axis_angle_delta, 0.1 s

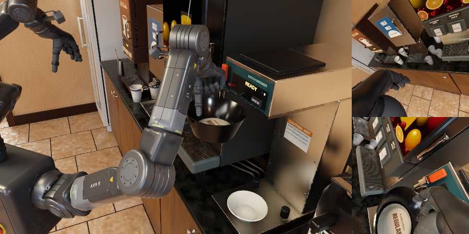R 273 -540 540, -1 -15 -99, 100 -4 0, 71, tips 15 -12 123, 15 105 124, 6 44 74, -10 40 66, -22 39 60. L 297 -45 584, 0 0 -100, -100 0 0, 96, tips 15 12 123, 21 -106 124, 4 -106 125, -13 -107 122, -28 -104 102. Camera -403 -716 887, 81 32 -49, 37 -93 0

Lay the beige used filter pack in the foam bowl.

right position: 0.2 -0.3 -0.5; rotation: 0.73 -0.04 0.68 0.8; gripper: 7.2; thumb: 0.0 0.0 -0.1; index: 0.0 0.0 0.0; middle: 0.0 0.0 0.0; ring: 0.0 0.0 -0.1; little: 0.1 0.0 -0.1
left position: 0.0 0.0 0.0; rotation: -0.73 0.54 -0.42 0.1
